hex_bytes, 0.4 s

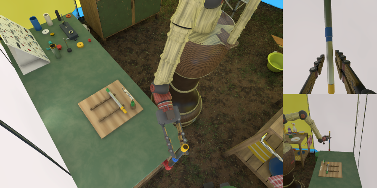R 161 737 174, 25 25 -93, 97 0 26, 36. Base. Camera 1000, 1 86 51, 100 -2 0

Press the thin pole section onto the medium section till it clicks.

8047FD806800800800ADE800800800
